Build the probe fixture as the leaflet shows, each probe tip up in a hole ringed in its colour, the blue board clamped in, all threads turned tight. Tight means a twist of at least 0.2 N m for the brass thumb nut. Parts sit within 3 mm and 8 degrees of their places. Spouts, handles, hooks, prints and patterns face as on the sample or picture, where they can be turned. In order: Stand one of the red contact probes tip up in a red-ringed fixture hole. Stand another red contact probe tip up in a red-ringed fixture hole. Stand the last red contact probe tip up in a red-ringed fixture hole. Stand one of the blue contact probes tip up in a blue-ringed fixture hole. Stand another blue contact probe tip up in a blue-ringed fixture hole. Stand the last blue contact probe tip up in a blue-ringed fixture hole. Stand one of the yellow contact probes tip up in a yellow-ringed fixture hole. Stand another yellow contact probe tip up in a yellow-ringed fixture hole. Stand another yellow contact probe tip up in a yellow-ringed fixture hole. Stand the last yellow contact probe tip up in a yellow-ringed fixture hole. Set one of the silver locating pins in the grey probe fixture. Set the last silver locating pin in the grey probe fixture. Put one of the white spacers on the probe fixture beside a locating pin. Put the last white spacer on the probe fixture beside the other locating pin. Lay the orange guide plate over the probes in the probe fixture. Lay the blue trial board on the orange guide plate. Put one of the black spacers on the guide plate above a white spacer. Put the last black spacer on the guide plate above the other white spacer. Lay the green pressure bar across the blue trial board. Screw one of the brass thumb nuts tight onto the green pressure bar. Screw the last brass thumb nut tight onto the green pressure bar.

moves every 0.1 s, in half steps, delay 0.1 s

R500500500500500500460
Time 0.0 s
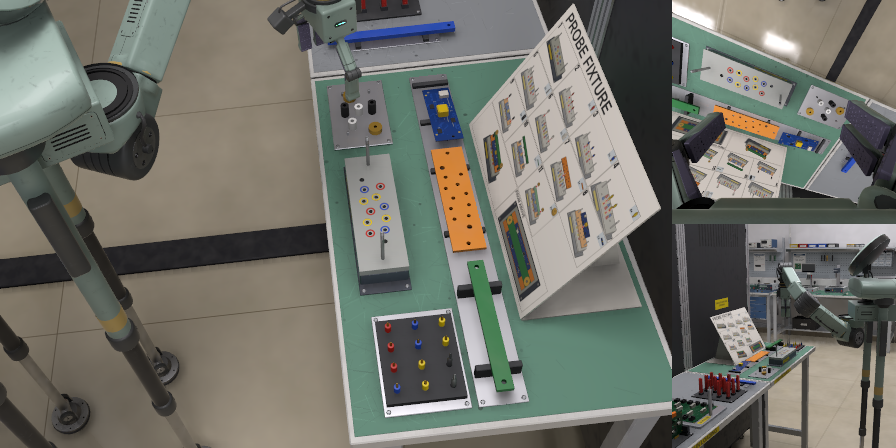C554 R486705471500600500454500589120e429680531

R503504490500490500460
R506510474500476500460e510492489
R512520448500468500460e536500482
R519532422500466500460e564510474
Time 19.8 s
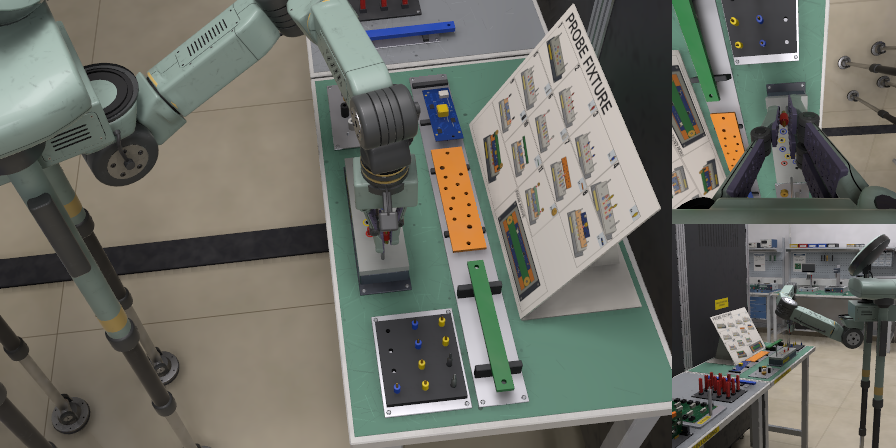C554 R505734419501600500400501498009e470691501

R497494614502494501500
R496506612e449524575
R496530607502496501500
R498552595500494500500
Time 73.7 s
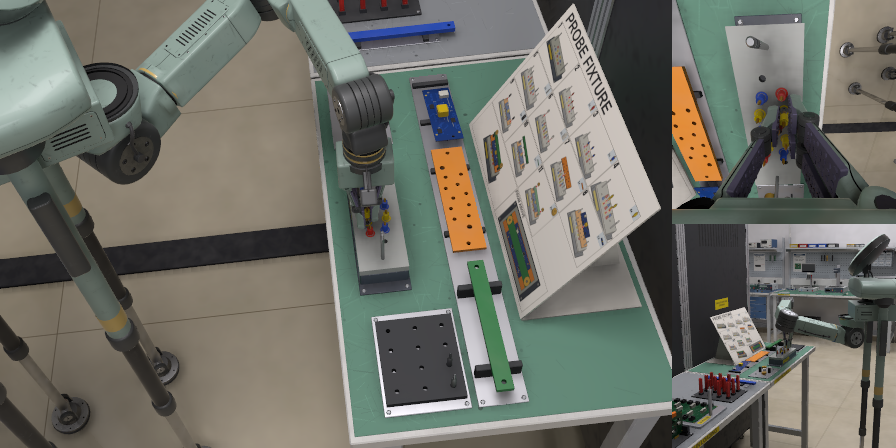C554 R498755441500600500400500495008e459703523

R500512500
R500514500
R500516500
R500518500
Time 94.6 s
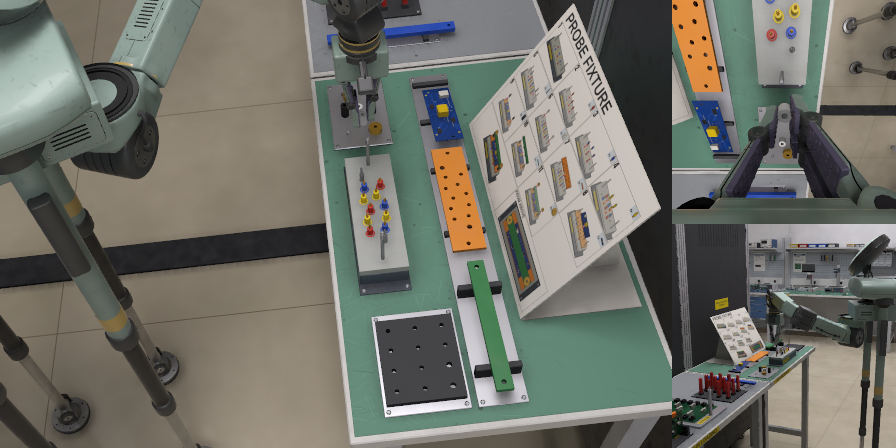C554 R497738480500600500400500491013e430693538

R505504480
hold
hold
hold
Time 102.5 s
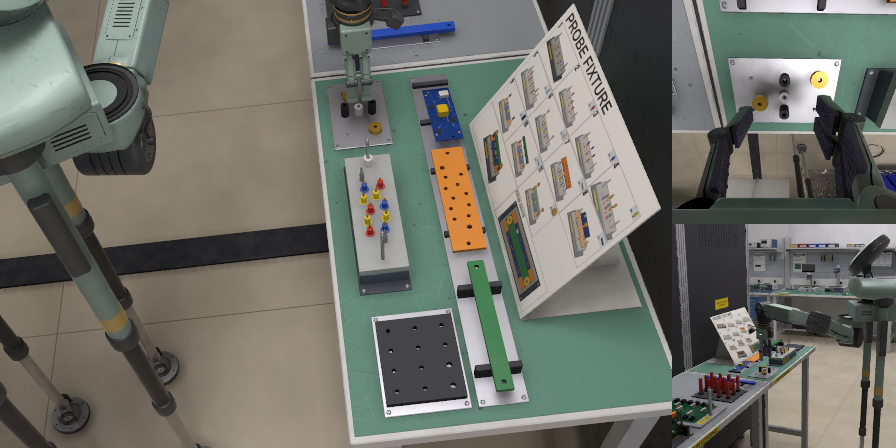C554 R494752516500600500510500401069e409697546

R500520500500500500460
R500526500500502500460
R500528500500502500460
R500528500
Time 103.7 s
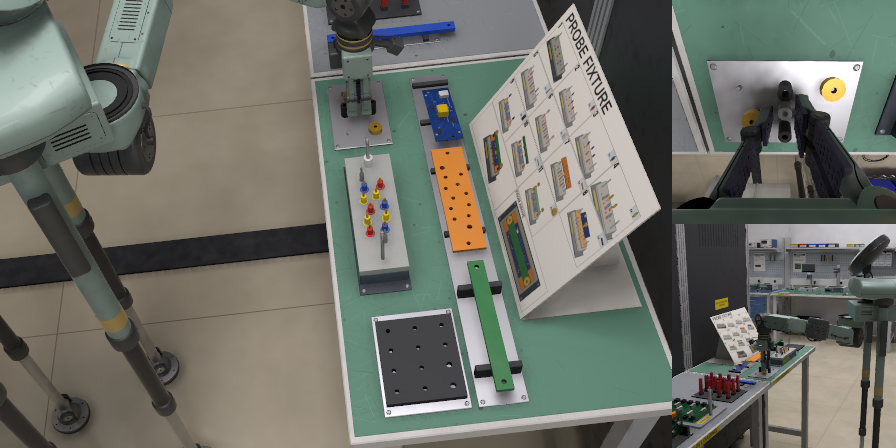C554 R495766516500600500509500400024e410704548

R500504500
hold
hold
hold
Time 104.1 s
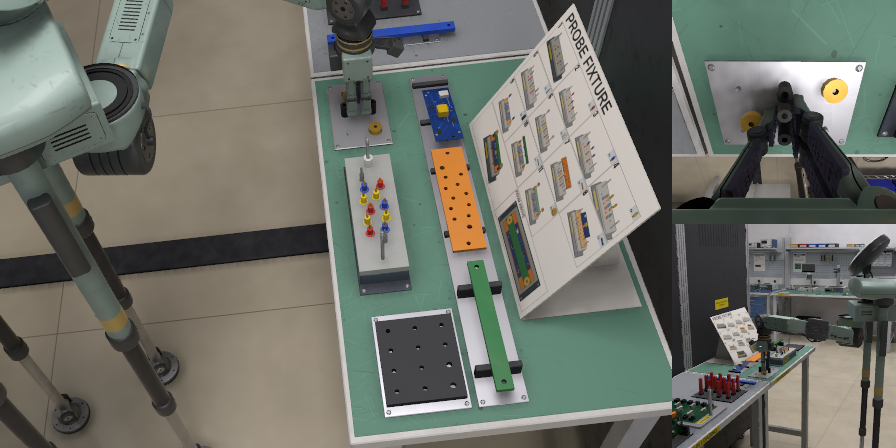C554 R495767516500600500509500400014e410704548

hold
R500490500
R500480500
R500468500
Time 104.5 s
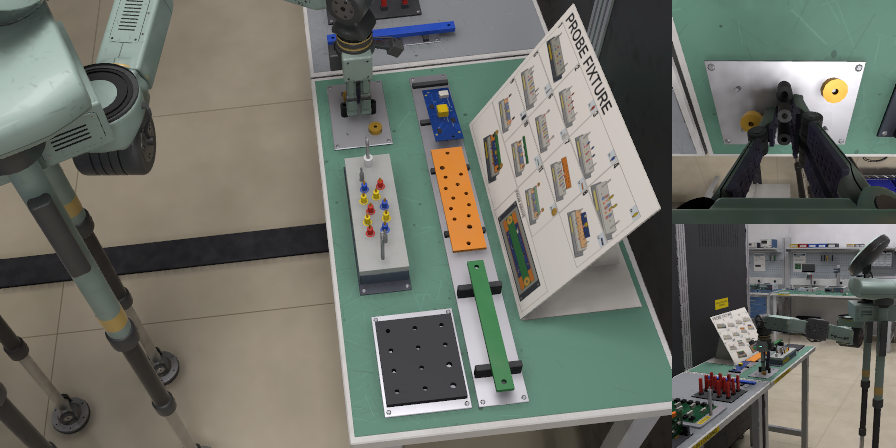C554 R495767516500600500509500400013e410704548

R500458500500502500500
R502442492500516500500
R502432483500530500500
R503428466500538500500
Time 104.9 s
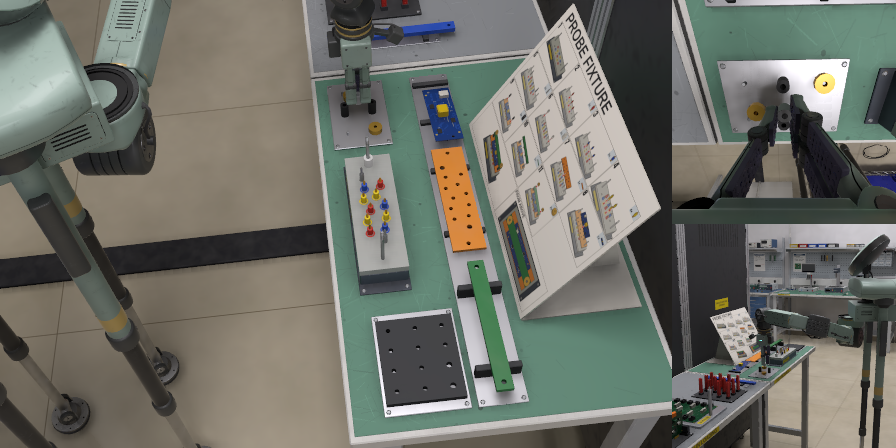C554 R495758515500600500505500400013e410700547

R504434451502538501500
R506442438502538501500
R508452430499538502500
R510464422499538502500
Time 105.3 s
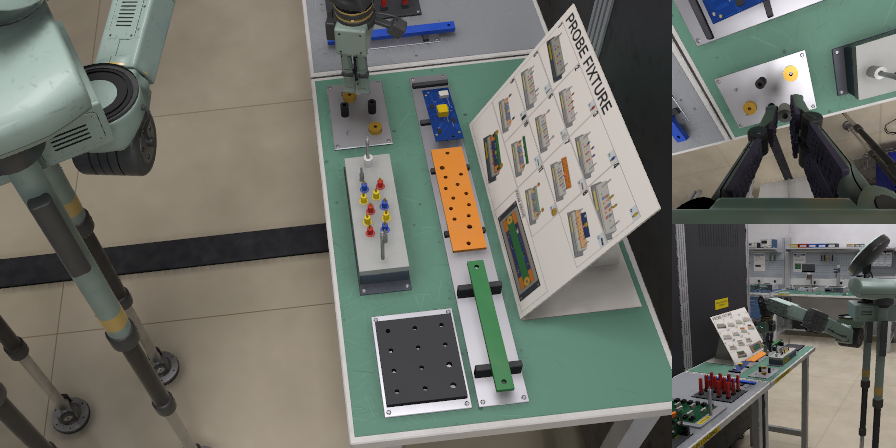C554 R495743506500600501477501403013e414694544

R509474419500536500500
R509480415498538499500
R509486415498538499500
R510492413500538500500
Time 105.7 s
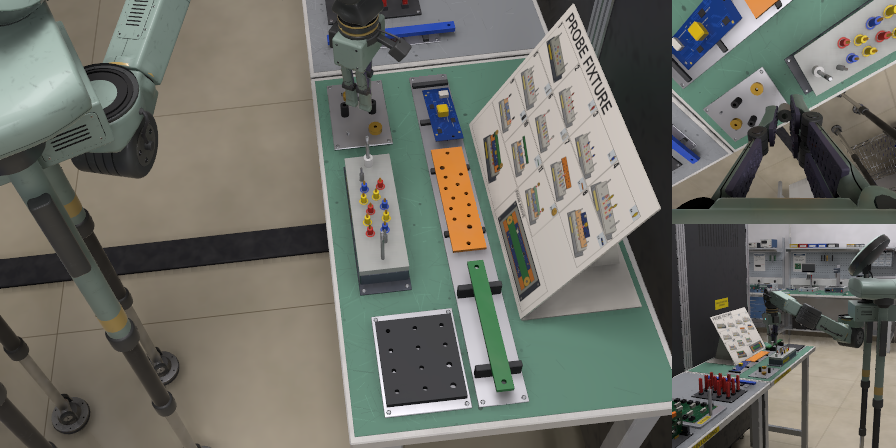C554 R497736488500600501450501413013e425691540

R510494413500538500500
R510496413497538501500
R509500415497536501500
R510502413500536500500
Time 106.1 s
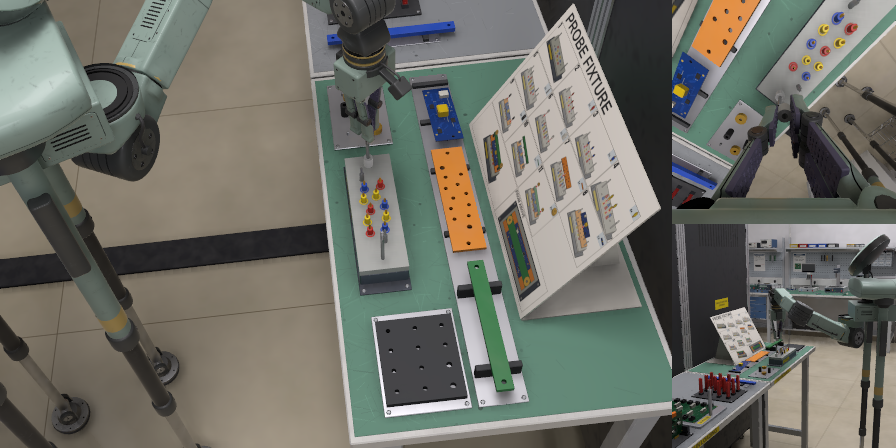C554 R499735469500600500428500431013e438690533

R510500413500538500500
R510500413498538499500
R509502415498538499500
R510502413498538499500
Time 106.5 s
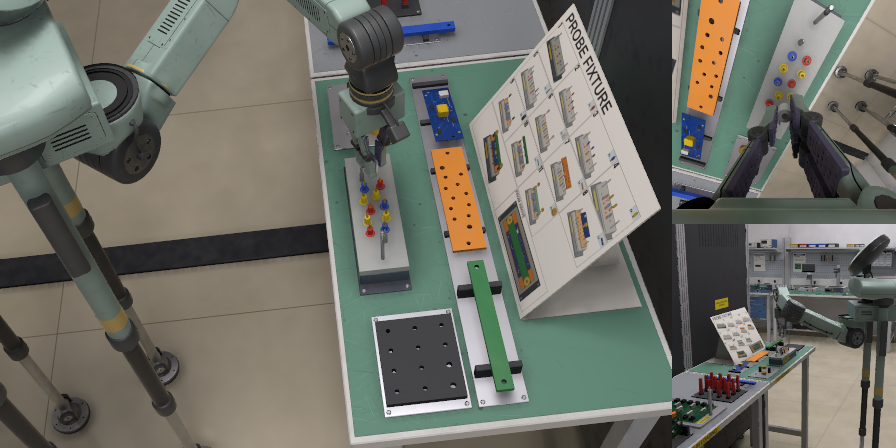C554 R501735451500600500411500454013e451690524

R508504412500538500500
R507506419500538500500
R507508432498534499500
R506510452498522499500
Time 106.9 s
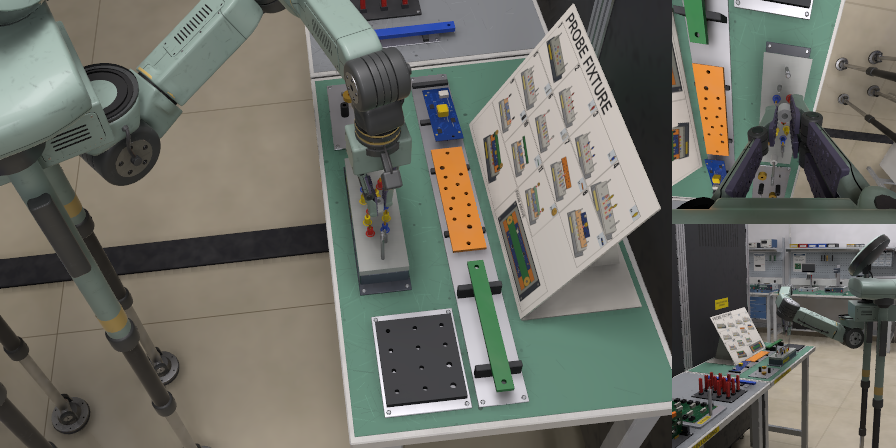C554 R503736432499600501402499481013e463690511

R503510470
hold
hold
R500500500
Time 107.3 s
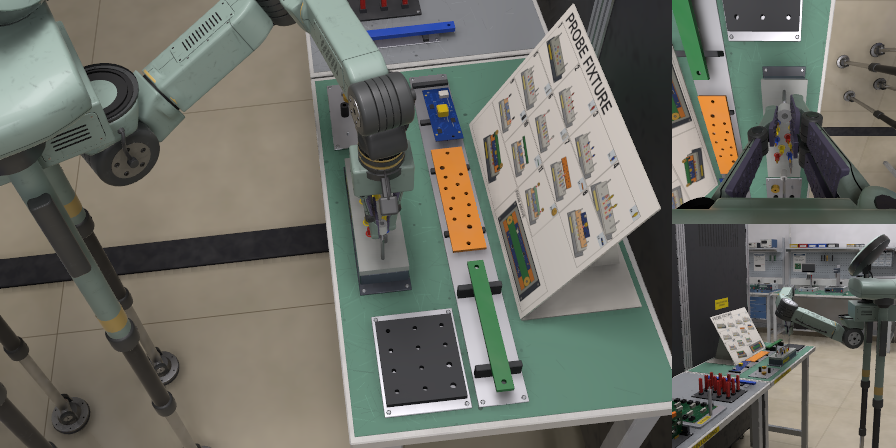C554 R503738425500600500400500491013e467692506

hold
hold
R500506500
R500512500
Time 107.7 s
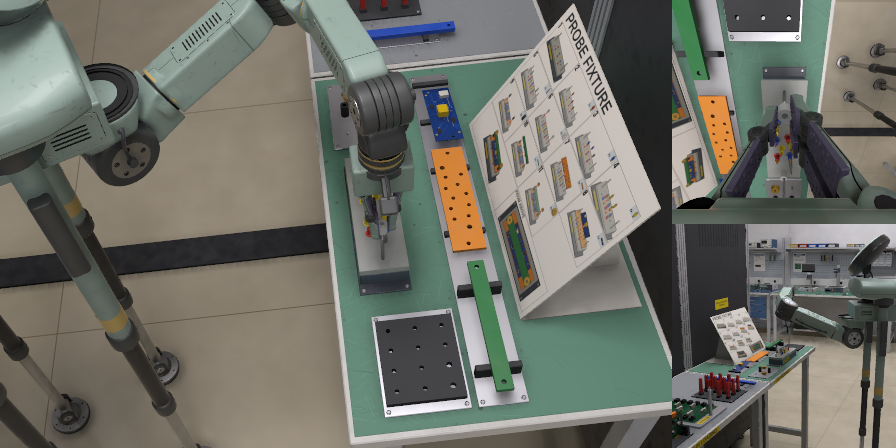C554 R503738425500600500400500491013e467692506

R500520500
R500524500
R500524500
R500518500
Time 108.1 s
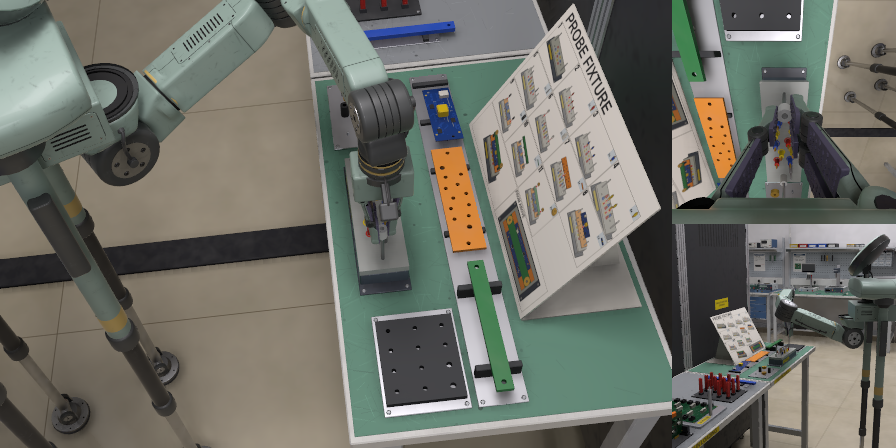C554 R503742425500600500400500491013e468693507

R500508500
hold
hold
R501502503
R501500503
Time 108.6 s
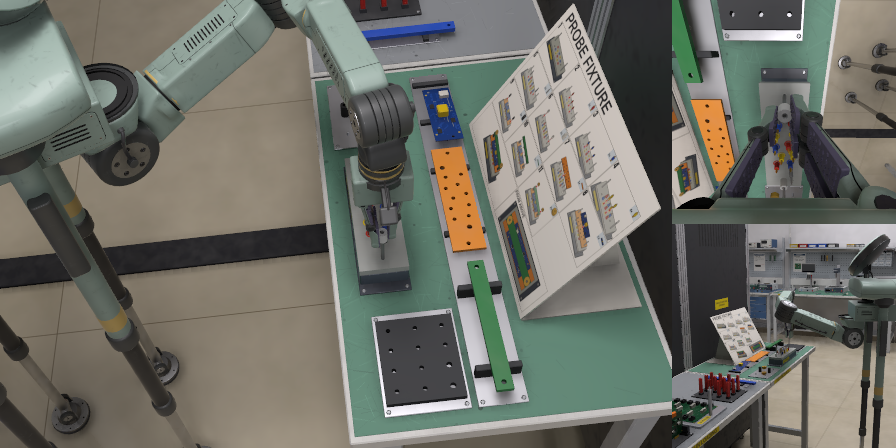C554 R503743425500600500400500491013e468694507

hold
R499500502
R500500500
R501500498
hold
R499500497
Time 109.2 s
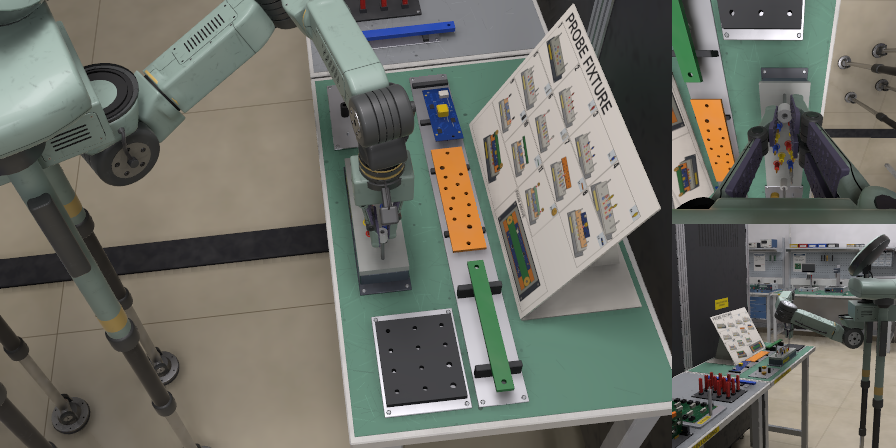C554 R504743425500600500400500491013e468694507

R499502497
R500504500
hold
hold
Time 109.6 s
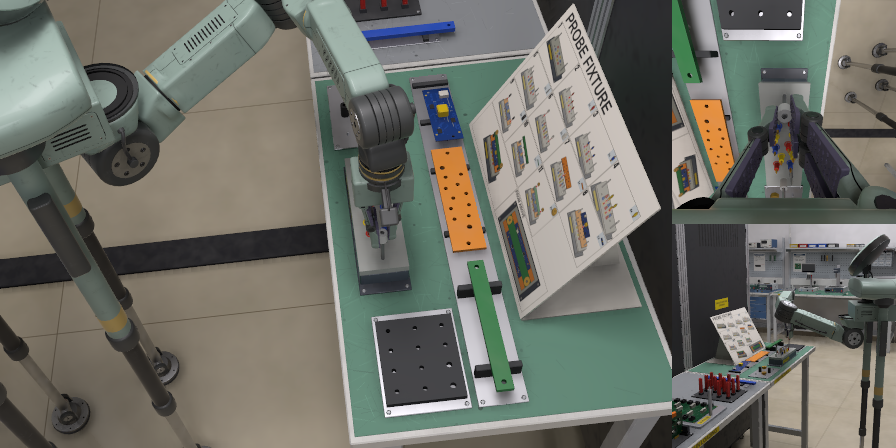C554 R503744425500600500400500491013e468694507

hold
R500510500
R500522500
R500538500
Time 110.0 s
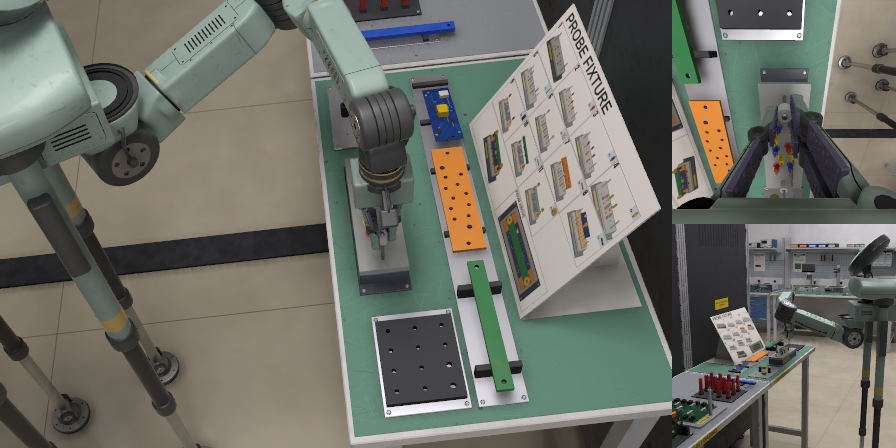C554 R503745425500600500400500491013e468695507

R500546500
R500546500
R500538500
R500524500
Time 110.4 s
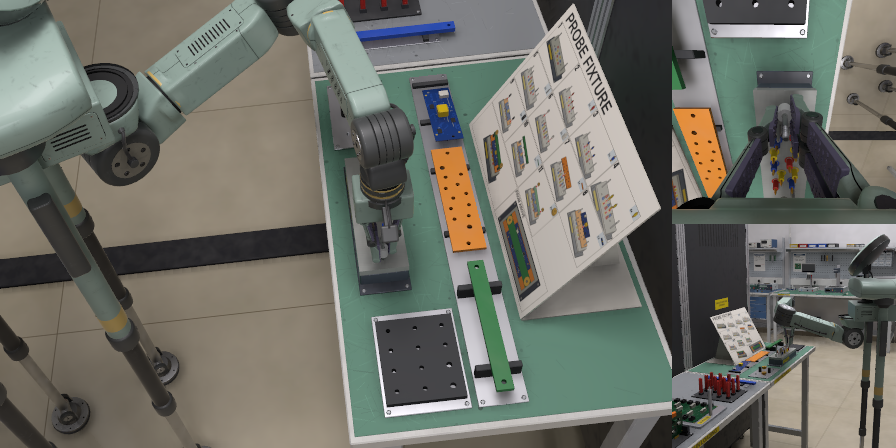C554 R504755425500600500400500491013e469698508

R500514500
hold
hold
R500500500500500500510
hold
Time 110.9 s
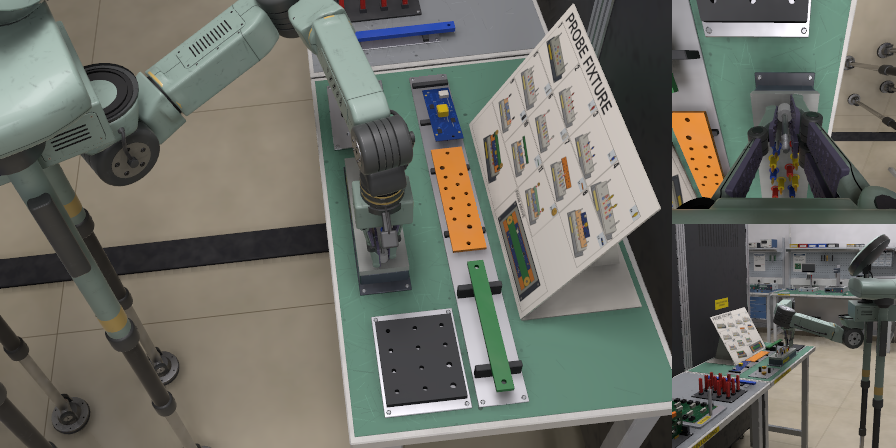C554 R503757425500600500400500491013e470700508

hold
hold
R500498500
R500484500
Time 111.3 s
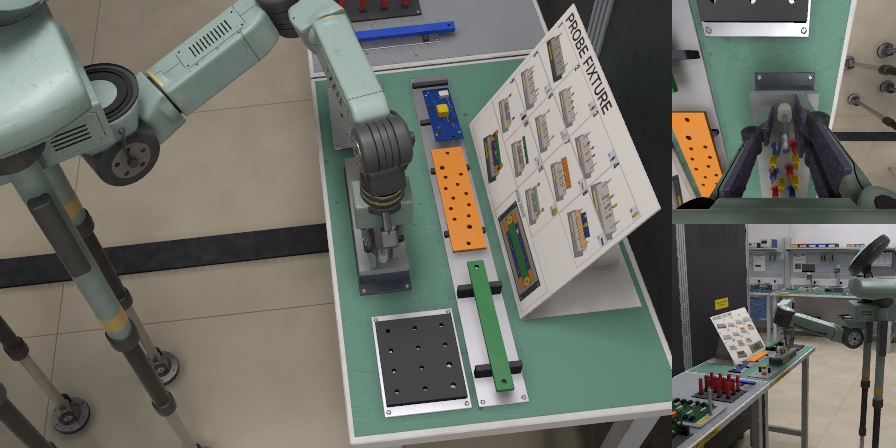C554 R503757425500600500400500491023e470700508

R500464500
R500438500
R501418503
R513412515
